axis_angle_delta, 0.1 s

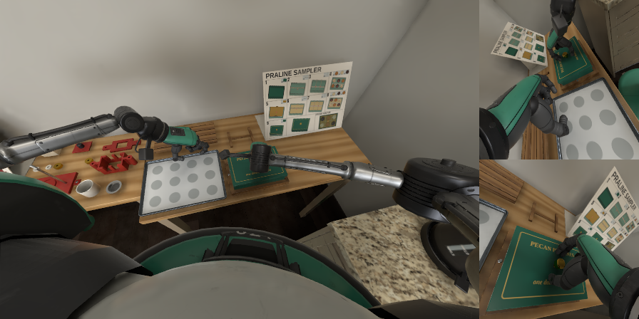R 423 -3 82, 4 -4 -100, 100 1 4, 49, tips 16 15 124, 23 77 126, 5 80 125, -10 40 66, -21 39 60. L 368 217 153, 0 1 -100, -51 86 1, 35, tips 15 -12 111, 15 -81 112, 6 -44 74, -10 -40 66, -21 -39 60. Base. Head 8 56. Camera 73 10 610, 55 8 -83, 14 -99 0

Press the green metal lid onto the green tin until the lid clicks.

right position: -0.1 0.0 -0.2; rotation: -0.82 0.17 0.55 0.1; gripper: 5.8; thumb: -0.3 -1.0 0.0; index: 0.0 0.0 0.0; middle: 0.1 -0.1 0.0; ring: -0.1 0.0 0.0; little: 0.0 0.0 0.0
left position: 0.0 0.0 0.0; gripper: 3.5; index: 0.1 -0.1 0.0; middle: 0.0 0.0 -0.1; little: 0.0 0.0 0.0
base: 0.0 0.0 0.0
